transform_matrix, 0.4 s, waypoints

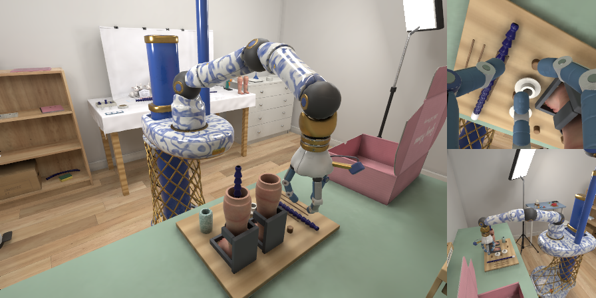R 656 9 114, -1 7 -100, -6 -100 -7, 39, tips 0 -28 147, 24 13 147, -23 14 147. Base. Camera 930 -438 468, -74 53 -41, 58 82 0
matrix: 0.998 -0.063 -0.008 0.656 -0.062 -0.996 0.070 0.009 -0.013 -0.069 -0.998 0.114; gripper: 0.039; thumb: 0.000 -0.028 0.147; index: 0.024 0.013 0.147; middle: -0.023 0.014 0.147
base: 0.000 0.000 0.000

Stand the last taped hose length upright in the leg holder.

matrix: 1.000 -0.006 0.001 0.656 -0.006 -0.997 0.071 0.030 0.001 -0.071 -0.997 0.072; gripper: 0.038; thumb: 0.000 -0.026 0.147; index: 0.023 0.013 0.147; middle: -0.023 0.013 0.147
